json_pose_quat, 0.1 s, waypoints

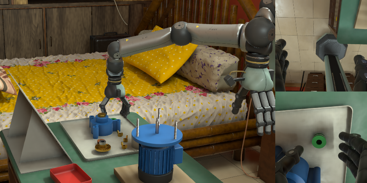R 537 -657 45, -1 -1 -100, -100 -3 1, 69, tips 0 -44 145, 23 42 147, 0 43 146, -23 42 147. L 449 212 339, 0 0 -100, 0 -100 0, 126, tips 0 76 145, 23 -74 147, 0 -74 147, -23 -74 147. Base. Camera 1162 1165 781, -36 -88 -31, -93 37 2
{"right": {"position": [0.537, -0.657, 0.045], "rotation": [0.006, 0.719, -0.695, 0.001], "gripper": 0.069, "thumb": [0.000, -0.044, 0.145], "index": [0.023, 0.042, 0.147], "middle": [0.000, 0.043, 0.146], "ring": [-0.023, 0.042, 0.147]}, "left": {"position": [0.449, 0.212, 0.339], "rotation": [0.000, -1.000, 0.000, 0.002], "gripper": 0.126, "thumb": [0.000, 0.076, 0.145], "index": [0.023, -0.074, 0.147], "middle": [0.000, -0.074, 0.147], "ring": [-0.023, -0.074, 0.147]}, "base": [0.000, 0.000, 0.000]}

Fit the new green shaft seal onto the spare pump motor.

{"right": {"position": [0.539, -0.658, 0.041], "rotation": [0.007, 0.721, -0.693, 0.005], "gripper": 0.065, "thumb": [0.000, -0.041, 0.145], "index": [0.023, 0.038, 0.147], "middle": [0.000, 0.039, 0.146], "ring": [-0.023, 0.038, 0.147]}, "left": {"position": [0.449, 0.211, 0.339], "rotation": [0.000, -1.000, 0.000, 0.001]}}
